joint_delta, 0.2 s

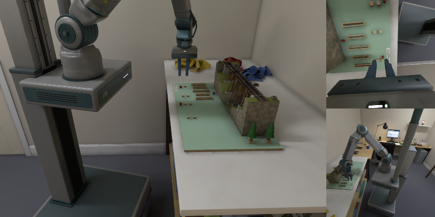R joints 3 44 50 121 -54 41 -22, 405 255 89, 0 0 -100, -96 -26 0, 23. Torso joints 554. Base. Camera 548 -745 440, -21 86 -47, 97 23 0

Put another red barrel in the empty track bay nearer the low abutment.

R470521464510465466537500 B500500500
